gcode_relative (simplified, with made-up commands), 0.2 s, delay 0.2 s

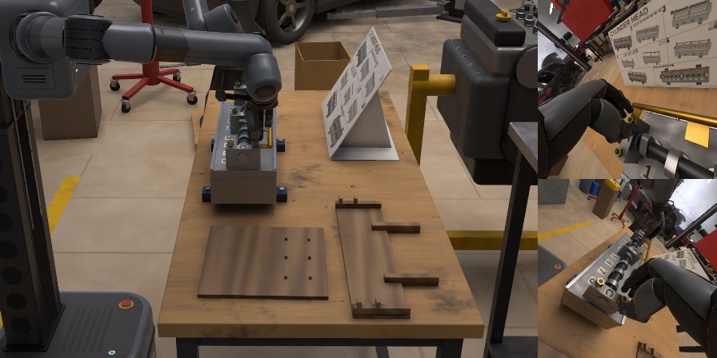R 578 -270 191, 0 7 -100, -3 100 7, 18, tips 16 29 123, 25 64 124, 6 64 124, -13 40 64. L 577 145 191, 5 5 -100, -66 -75 -7, 20, tips 17 -29 123, 25 -65 125, 6 -65 125, -13 -40 64. Base. Camera 617 -1826 865, 0 89 -45, 100 1 0

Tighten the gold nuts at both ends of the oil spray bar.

T1 G91 G1 X-0.2 Y-0.3 Z-0.4 A-0.1 B0.2 C-18.7 S19.7
T1 M100 (ring) 0.1 0.1 1.1
T2 G91 G1 X0.4 Y0.2 Z-0.2 A0.0 B0.1 C1.0 S20.5
